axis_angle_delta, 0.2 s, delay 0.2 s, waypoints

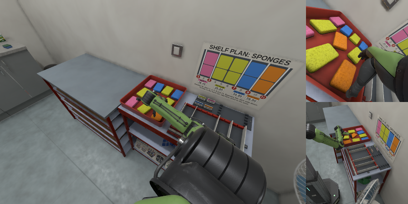R 433 -500 85, -11 -6 -99, 21 -98 3, 96, tips 15 -18 120, 21 111 121, 4 113 122, -13 114 117. Base. Head -49 46. Camera 103 -61 716, 46 -52 -72, -75 -66 0

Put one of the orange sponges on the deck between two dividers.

position: 1.4 -0.1 -2.0; rotation: -0.17 0.03 -0.98 0.9; thumb: 0.0 -0.2 0.0; index: 0.0 0.3 -0.1; middle: -0.1 0.1 -0.1; ring: 0.0 0.0 0.0
base: 0.0 0.0 0.0
head: 0.1 0.0
